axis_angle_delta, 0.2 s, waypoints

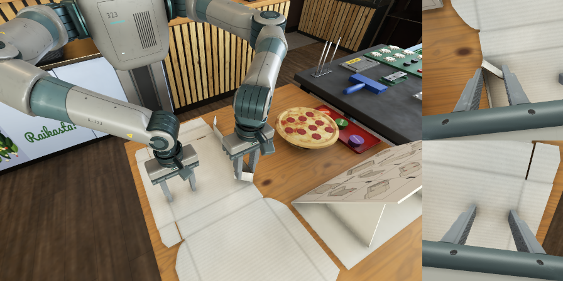R 671 -91 15, 0 0 -100, -4 -100 0, 65. L 729 103 49, 0 0 -100, -4 -100 0, 38. Base. Camera 1011 -139 571, -63 30 -72, 49 87 -6

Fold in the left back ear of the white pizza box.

right position: -0.1 0.0 -1.2; rotation: 0.00 0.22 -0.97 0.3; gripper: 6.5
left position: 0.8 -0.1 1.8; rotation: -0.57 -0.80 -0.19 0.2; gripper: 3.8
